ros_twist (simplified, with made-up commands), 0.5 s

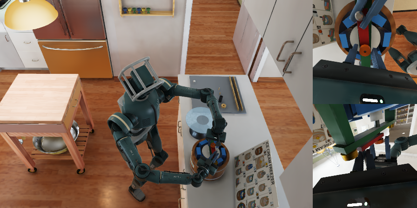R 592 31 255, -1 100 0, -100 -1 1, 9. L 544 86 248, 1 0 -100, -92 -38 -1, 39. Base. Camera 804 -776 1507, -44 53 -73, 77 63 0

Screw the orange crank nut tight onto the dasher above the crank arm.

right_twist: {linear: {x: 0.000, y: 0.000, z: 0.000}, angular: {x: 0.00, y: 0.00, z: 0.00}}
right_gripper: {position: 0.006}
left_twist: {linear: {x: 0.000, y: 0.000, z: 0.000}, angular: {x: 0.00, y: 0.00, z: -0.01}}
left_gripper: {position: 0.020}
cmd_vel: {linear: {x: 0.000, y: 0.000}, angular: {z: 0.000}}
